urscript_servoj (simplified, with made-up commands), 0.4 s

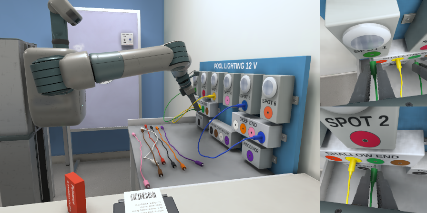R joints 101 -6 -106 71 -104 59 -89, 738 209 146, 50 22 -84, -1 -97 -26, 14. L joints 110 53 -103 98 -99 70 -133, 739 350 242, 50 -1 -87, -1 -100 1, 14. Torso joints 645. Base. Camera 259 -982 388, 21 96 -18, 98 -21 0
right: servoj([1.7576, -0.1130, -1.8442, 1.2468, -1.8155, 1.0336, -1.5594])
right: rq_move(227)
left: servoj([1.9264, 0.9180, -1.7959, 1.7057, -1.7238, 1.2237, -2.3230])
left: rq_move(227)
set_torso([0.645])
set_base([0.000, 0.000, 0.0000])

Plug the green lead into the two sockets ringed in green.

right: servoj([1.7383, -0.1388, -1.8664, 1.1643, -1.8659, 0.9993, -1.5655])
right: rq_move(255)
left: servoj([1.8928, 0.8856, -1.7898, 1.6389, -1.7723, 1.1629, -2.3365])
left: rq_move(255)
set_base([0.000, 0.000, 0.0006])
